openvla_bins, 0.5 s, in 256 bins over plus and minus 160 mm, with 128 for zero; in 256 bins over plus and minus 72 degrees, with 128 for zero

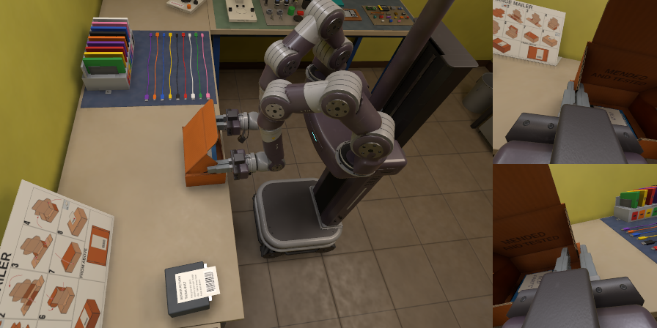R -148 -153 1110, -99 6 -9, -10 -82 56, 22. L -121 13 1001, -99 12 -12, -16 -83 53, 6. Base. Camera 1709, 10 -55 -83

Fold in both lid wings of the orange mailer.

141 127 129 128 128 128 59 128 128 128 128 128 128 0 128 128 128
